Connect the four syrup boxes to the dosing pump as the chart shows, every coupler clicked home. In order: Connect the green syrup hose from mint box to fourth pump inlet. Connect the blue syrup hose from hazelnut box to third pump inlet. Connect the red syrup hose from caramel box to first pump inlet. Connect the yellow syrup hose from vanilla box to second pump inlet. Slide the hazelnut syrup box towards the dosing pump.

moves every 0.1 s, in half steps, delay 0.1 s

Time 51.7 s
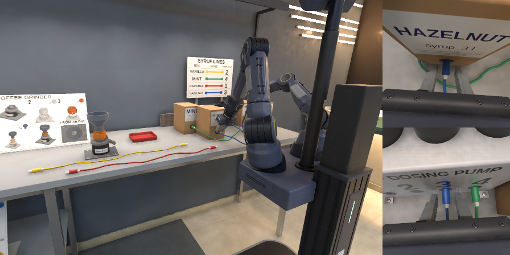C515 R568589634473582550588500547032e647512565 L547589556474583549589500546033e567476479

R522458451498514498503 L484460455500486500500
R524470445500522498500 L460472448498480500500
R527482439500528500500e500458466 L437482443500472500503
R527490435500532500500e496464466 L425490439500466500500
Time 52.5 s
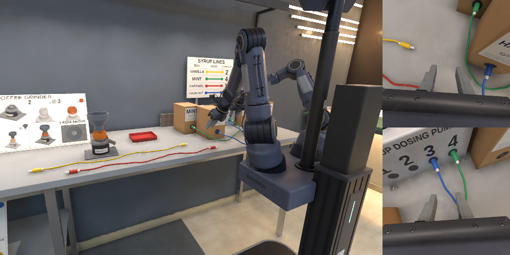C515 R579577609493582556599500512035e649494550 L526577533459583537567500574036e556472456

R529494431500536500503 L421492435500466502500
R531494429500538500500 L419492434500464502500
R531492427500538500500 L421492435500464502503
R529494429498536500500 L423494437500466502500
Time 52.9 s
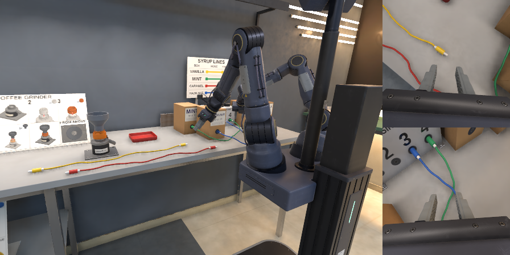C515 R585576594509582556599500484035e646489543 L508576519450583525545500589036e551473449

R529494431498536498500e489492484 L423494435500466502504
R529494429500536498500e489494486 L423492435500464502500
R529494429500536500500 L423492435500464500500
R527494433500534500500 L427492439500468500500
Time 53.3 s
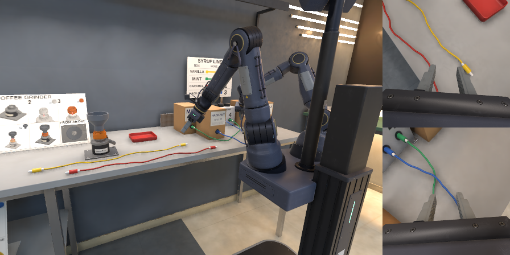C515 R591575580522582552592500461038e644486539 L493575507445583513524500597040e548474446

R523494441500528500500 L440494449498474502500
R518496457500520500500 L458494464498480502500
R513498473500514498500 L473496475500486502500
R505500486498508498500 L487496489
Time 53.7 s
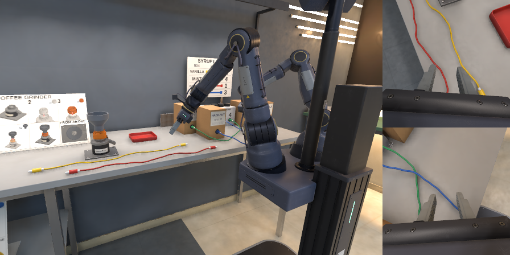C515 R596574567533582547581501441038e643484535 L478574494444583500501501600040e547474448

L498498496500498500500
hold
hold
hold
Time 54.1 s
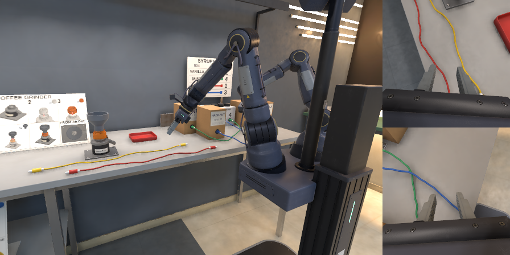C515 R597574564536582544578499437038e642484535 L475574492443582498496500600040e547474449

hold
R504498500 L504498500
R504500500
hold
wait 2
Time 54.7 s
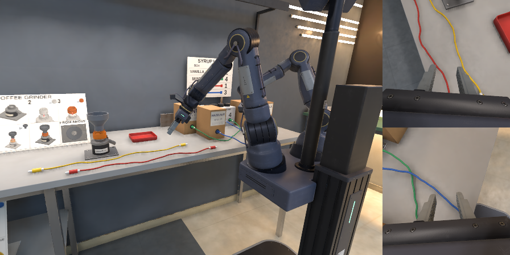C515 R597574564536582544578499437038e642484535 L475574492443582498496500600040e547474449

B500503500
B500511500
R500498498 B500522500
L498500496 B500534500
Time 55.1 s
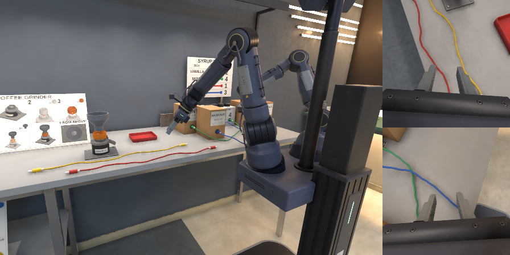C515 R595574563536582544578499437038e640484534 L473574491443582498496501600040e545474448

B500544501
B500552501
B500559500
B501562500
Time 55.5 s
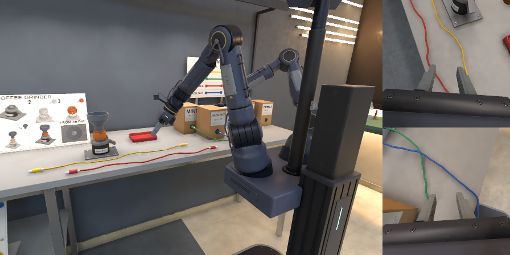C515 R576574554536582544578499437038e624484526 L455574482443582497496500600040e529474439

B501566501
B500566501
B500563501
B500556500
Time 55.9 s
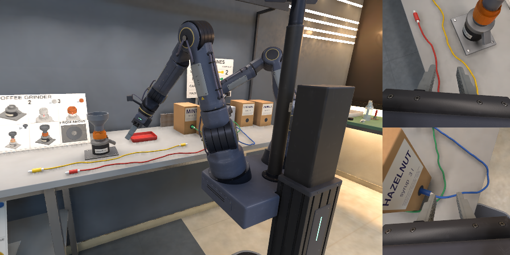C515 R550574541536582544578499438038e599484513 L429574468444582497496500600040e504474426

R506500502500500502500 B500550500
B500540501
B500530501
B500520500
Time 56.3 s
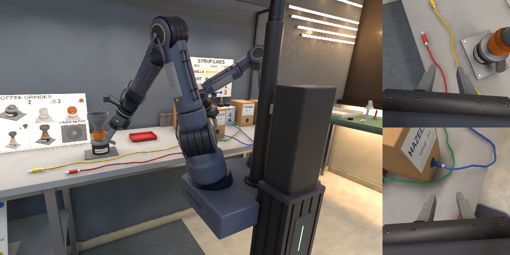C515 R532574531536582544578500438038e579484503 L411574459444583497496500600040e484474416

hold
hold
hold
hold
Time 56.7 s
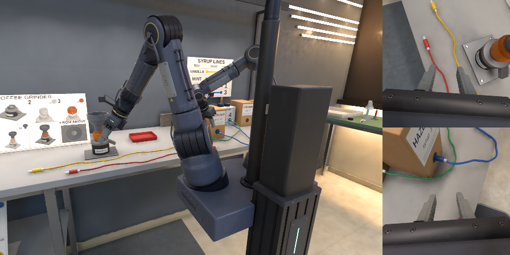C515 R530574530535582544578500438038e575484501 L408574458443582497496500600040e480474414

R498498496
hold
hold
hold
R504504494500504500500 L494504492500496500500
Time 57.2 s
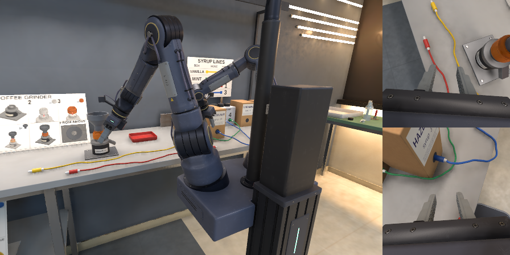C515 R529574530536582544578500438038e575484501 L408574457443582497496500600040e480474414

R505510488500508500500 L481510483500490500500
R507520480500516500500 L465520472500482500500
R511528473500522500500 L452528462500474502500
R513536467500528500500 L442534453500468502500
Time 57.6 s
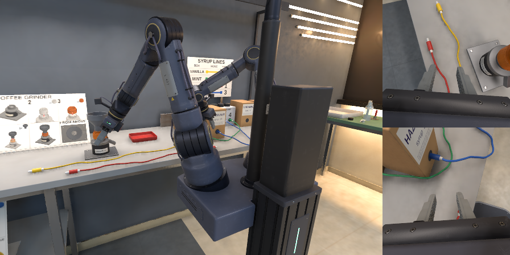C515 R530576527538582542574500433038e573485501 L404577454444583493488500599040e479475420

R514538463502530500500 L438536447500466502500
R512536463500528500500 L442534451500468500500
R511532467500526500500 L448530456500470500500
R509524476500520500500 L462522466500478502500
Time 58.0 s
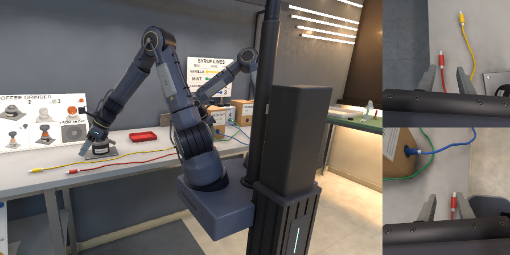C515 R532583521546582535560500420038e566487502 L392584445446582481467501594040e472480435

R505514484500512500500 L479512481502488502500
R506506492 L492504490
L500500496500498500500
hold
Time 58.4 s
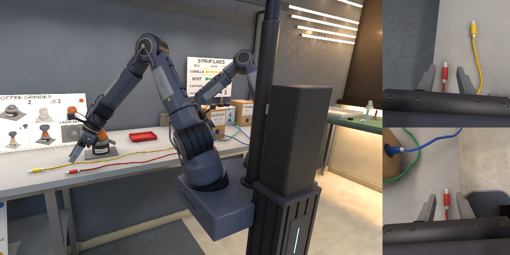C515 R533588516550582528549500413038e563489502 L384589439449582474454500589040e467484440

hold
hold
hold
R502510500 L502508500
R504524500500502500500 L502522500
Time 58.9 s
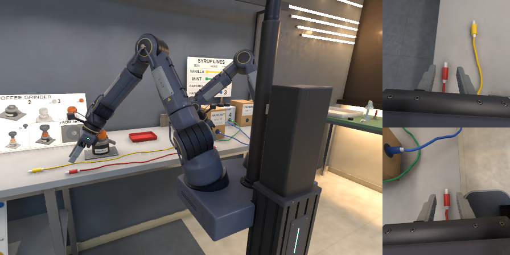C515 R533588517550582528549500413038e563489502 L384589439449582473453500589040e467484440

R504538502500504500500 L504536500
R504546502500504502500e479526521 L504544498
R504544502500504502500e481524519 L504542498
R504534500e482518511 L504532500
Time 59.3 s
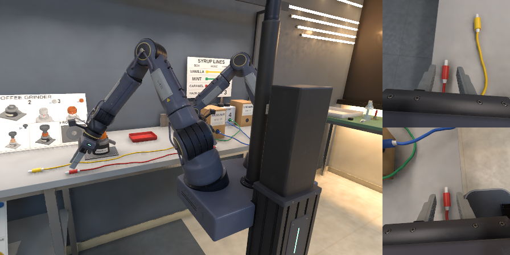C515 R533595517551582527548500412038e559493505 L384595439449582473454500589040e464488446

R502522498 L504522498
R502514498 L502512498
L502504498
hold
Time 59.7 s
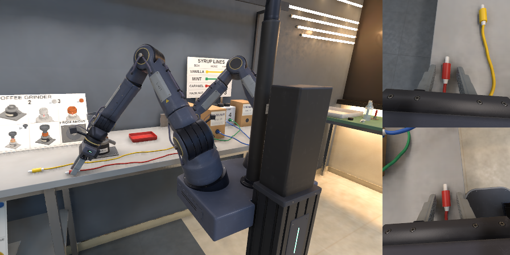C515 R534602517551582527546500411038e556496507 L384602439449582473453500588040e462492450

hold
R502500500500500500462 L502498500500500500461
hold
hold
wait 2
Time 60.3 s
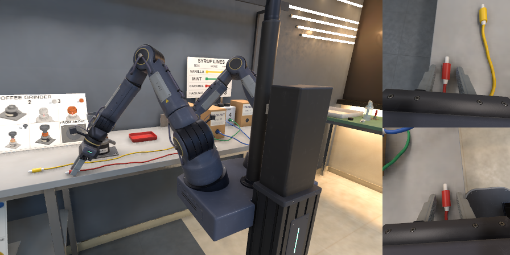C515 R534602517551582527546500411038e556496507 L384602439449582473454500589031e462492450

hold
hold
hold
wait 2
R504488500 L504486500
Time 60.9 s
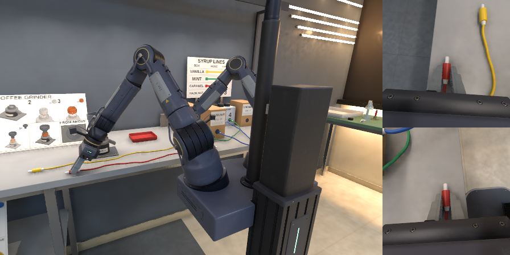C515 R533602517551582527546500411014e556496507 L384602439449582473453500589014e462492450

R504476500 L504470500
R504458500 L508448502498502502500
R506446502500498500500 L516434507498504502500
R516440509500492502500 L533432519496510502500
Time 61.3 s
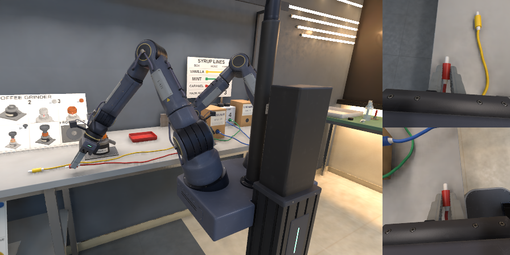C515 R534595517550582527547500412014e559493505 L385594439449582473455500589014e465488447

R529440519500486502500 L549440530492516502500e552462462
R541446528502482502500 L566448541490522502500e559464467
R550454536502478504500 L574454547488524503500e561468471
R554458540502474506500 L580458550488526505500e557472469
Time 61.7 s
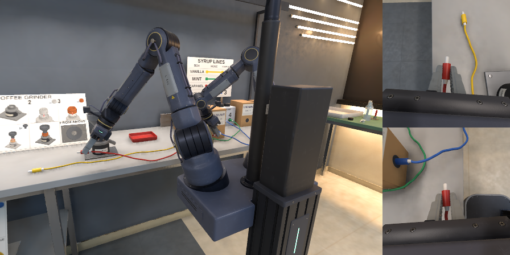C515 R540583522545583533556502417014e572485502 L396582447444579477467505594014e476479438

R556460540502472504500 L580460550488526505500
R554460538502472504500 L578460549488526503500
R554458540502472504500 L578458551488526503500
R554460538502474504500 L576460551490526502500
